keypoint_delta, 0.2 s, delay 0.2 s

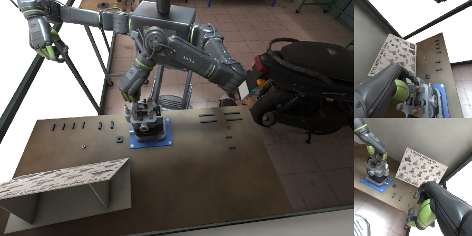R -401 403 526, 25 97 3, 12 0 -99, 15, tips 17 26 107, 17 68 108, 7 43 74, -10 40 66, -21 39 59. L -144 469 398, 1 100 0, 81 -1 59, 0, tips 6 -36 125, 25 -54 126, 7 -45 70, -10 -42 62, -22 -40 56. Base. Camera 1498, 3 83 55, 100 -3 0

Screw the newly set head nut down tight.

R500500500499500504500500495t500500500i500500500m500500500r500500500l499500500 L499501500506500503495500495t503506500i497493500m500500499r500500500l500500500 B500500500
